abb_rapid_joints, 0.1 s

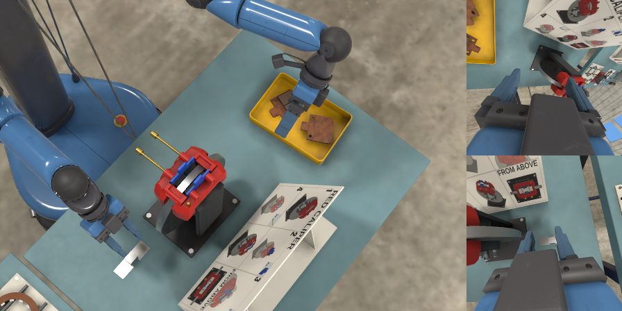R joints 4 0 105 4 -67 -4, 569 -238 177, 62 2 -79, 0 -100 -2, 44. L joints 9 49 54 31 -107 12, 685 199 305, -2 -51 -86, 23 -84 49, 94. Torso joints 768. Base. Camera 950 -411 1716, -20 30 -93, 77 64 4
T_ROB_R: MoveAbsJ [4.2,-0.1,104.6,4.0,-66.6,-4.2], vmax, fine, tool0;
T_ROB_R: g_MoveTo 43.7;
T_ROB_L: MoveAbsJ [9.0,49.2,53.5,31.4,-106.6,12.2], vmax, fine, tool0;
T_ROB_L: g_MoveTo 93.7;
Set_torso [768.2];
Set_base [0.0,0.0,0.0];

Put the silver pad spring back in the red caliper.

T_ROB_R: MoveAbsJ [4.9,-0.3,95.5,3.9,-59.1,-5.7], vmax, fine, tool0;
T_ROB_L: MoveAbsJ [9.0,49.3,53.3,31.4,-106.5,12.2], vmax, fine, tool0;
Set_base [0.1,-0.1,0.0];
